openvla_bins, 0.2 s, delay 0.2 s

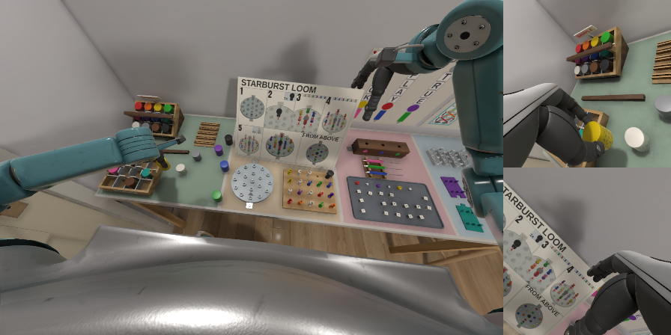R 271 -169 412, 0 50 87, 11 -86 49, 96, tips 15 -12 123, 21 106 124, 4 106 125. L -309 -22 573, 0 50 87, 72 60 -34, 16, tips 15 -25 124, 16 -69 125, 7 -43 66. Base. Camera 604, 0 -50 -87

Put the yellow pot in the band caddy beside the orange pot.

128 128 128 128 128 128 255 128 128 128 128 128 128 128 128 128 97 119 133 128 128 128 3 128 128 128 128 128 128 128 128 128 128 128 128
